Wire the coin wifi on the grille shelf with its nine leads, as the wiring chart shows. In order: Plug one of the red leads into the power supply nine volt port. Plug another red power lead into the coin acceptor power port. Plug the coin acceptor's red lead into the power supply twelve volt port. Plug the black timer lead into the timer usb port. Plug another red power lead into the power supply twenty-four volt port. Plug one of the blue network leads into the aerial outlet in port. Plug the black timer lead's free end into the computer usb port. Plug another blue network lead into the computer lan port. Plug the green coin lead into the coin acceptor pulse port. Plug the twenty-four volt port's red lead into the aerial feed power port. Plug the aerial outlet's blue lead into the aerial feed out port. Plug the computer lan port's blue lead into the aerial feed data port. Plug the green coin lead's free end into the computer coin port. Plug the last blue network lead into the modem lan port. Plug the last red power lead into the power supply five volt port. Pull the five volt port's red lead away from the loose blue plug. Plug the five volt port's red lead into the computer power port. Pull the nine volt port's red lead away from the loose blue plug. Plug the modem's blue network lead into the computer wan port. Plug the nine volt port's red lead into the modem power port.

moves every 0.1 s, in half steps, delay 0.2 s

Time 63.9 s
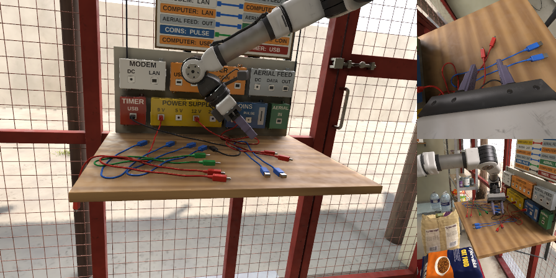C515 R533546427571571501501501400044e566460400

hold
R515508505500500500479
R534518507500502500500
R552530513
R559538514499502501500e534512499
R550542511e528514499
R535542509500502500500e516518499
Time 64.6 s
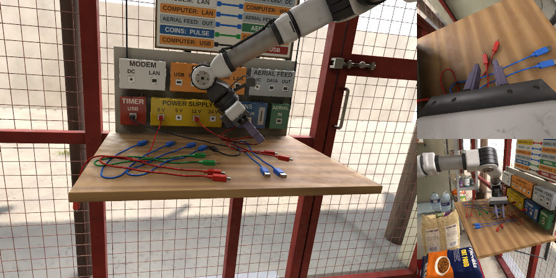C515 R541551429571571500500500400023e570462400

R515536505
R504526502
R500512500
hold
hold
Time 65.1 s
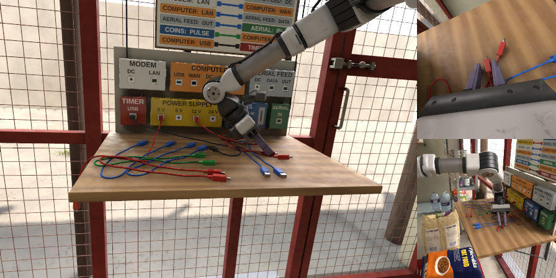C515 R547559430571570499499500400023e573466400

hold
R501502499
R501498499
R501498499
hold
R500498500
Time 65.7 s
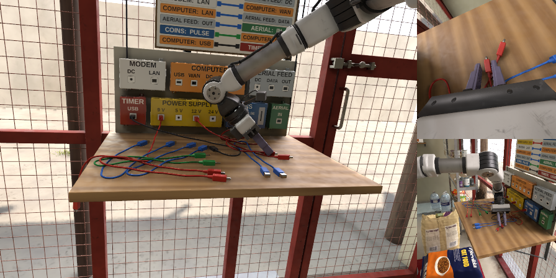C515 R547558430571571499499500400023e573466400

hold
hold
hold
R500500500500500500477
hold
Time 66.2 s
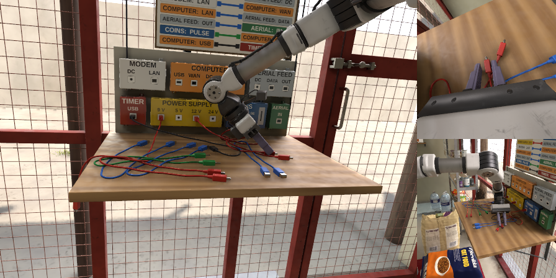C515 R547558430571571499499500400023e574466400

hold
hold
hold
hold
hold
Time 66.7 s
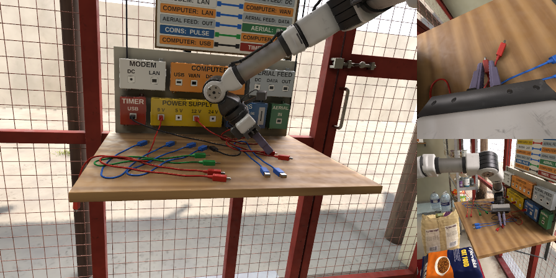C515 R547558430571571499499500400012e574466400

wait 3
R500498500
R500480500500498500500
R494460503500494506500
R481446515499480520500
R463444528495462537500
R449458536491446546500e562450479
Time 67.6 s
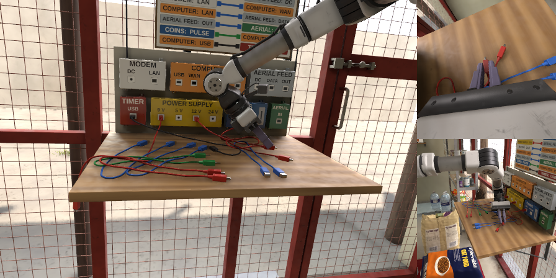C515 R546552431568573502503500400012e575463400

R440476538486434547500e562470479
R437484538484424536500e546488485
R440484538486416523500e529496490
R446484538494414511500e512494495
R448482538503412500500e503492497
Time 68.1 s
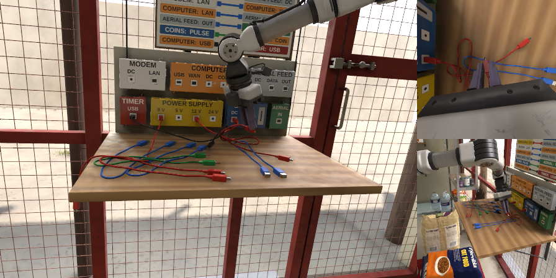C515 R531543440530593521559499419012e589453395

R446480541516414494500e496484498
R445478544529420490500
R445476547546426491500
R444478545553434496500
R453500540547450501500
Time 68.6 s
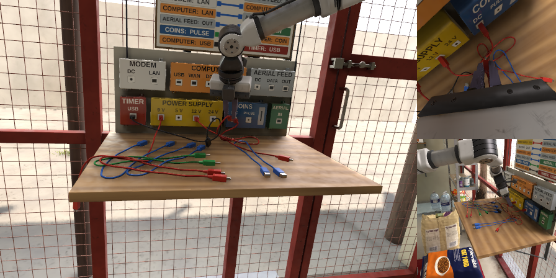C515 R517538451507587548599500484012e590449394

R464526538534466505500
R480540529518482502500
R492538518
R500524508
hold
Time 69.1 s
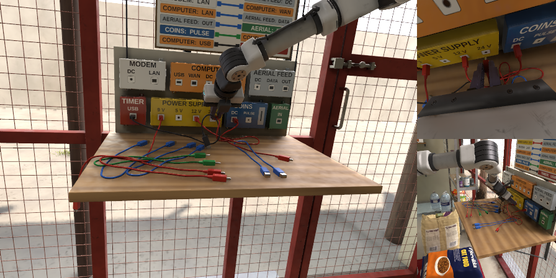C515 R507541461486568572598499519012e590455395

hold
hold
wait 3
R500502506
R501504513
R499504517
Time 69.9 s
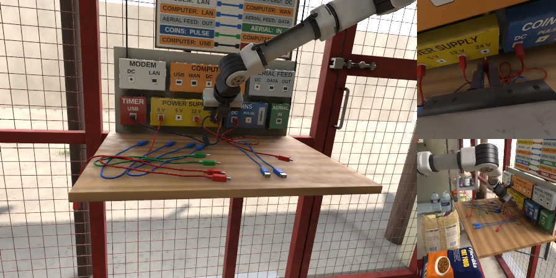C515 R508543462487568572598499519012e590458396

R498500518
R496500520
R496500520
R496502517
hold
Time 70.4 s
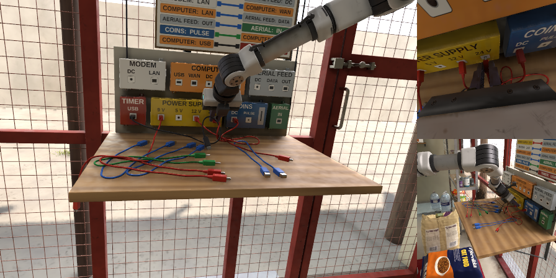C515 R507543465487568572598499518012e588458396

hold
R498504510508500503500
R498504510518500505500
R498504510522500504500
R498502510520498504500
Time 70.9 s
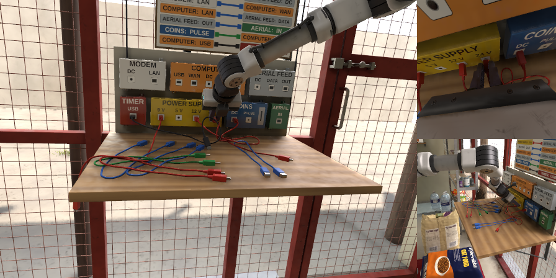C515 R507544466486565574598500518012e588459396

R498502510514498504500
hold
hold
hold
R499498511485500498500
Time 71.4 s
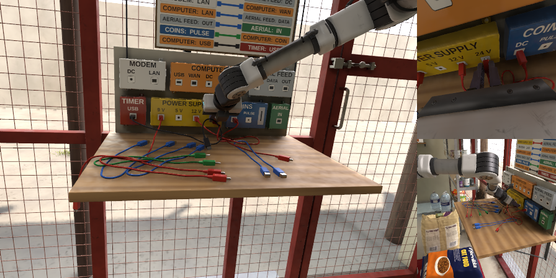C515 R507544466485556581598500518012e590465396

R499496511466500493500
R499496511461500492500
R499494511465500494500
R500496508478500496500
hold
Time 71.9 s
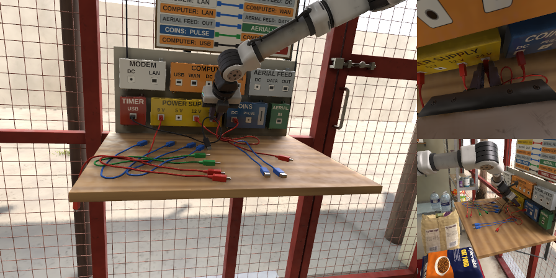C515 R507543467488575565598500519012e587456396

hold
hold
R499500511e493498501
R499500514e493498501
R498500518e491502502
R498500521
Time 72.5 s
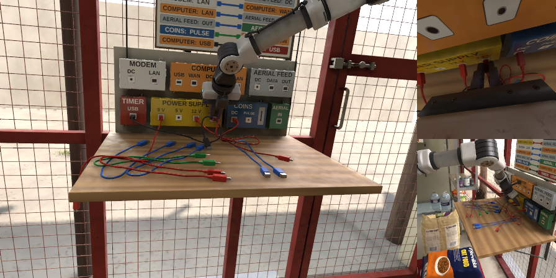C515 R507542467489579560598500519012e584453396

hold
hold
R498502521511500503500
R496502522517500504500
R496502522520500504500
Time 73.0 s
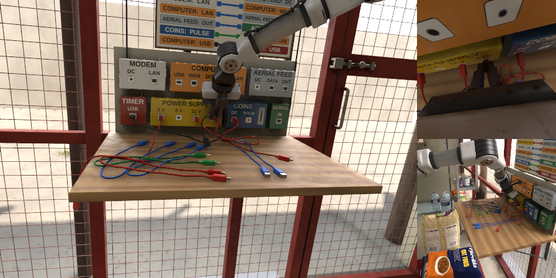C515 R507542467489580559598500518012e584452396

R498502521517500504500
R498500518511498503500
hold
R498500518506500500500
hold
